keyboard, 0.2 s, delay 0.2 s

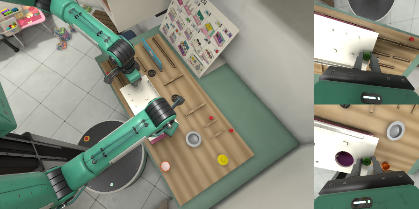R -15 670 148, 0 100 0, 83 0 -56, 33. L -145 669 363, 1 100 0, -59 1 80, 22. Base. Camera 1620, -5 93 35, 100 6 0

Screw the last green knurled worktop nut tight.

R> s2 q25 L> s1 e24 x4
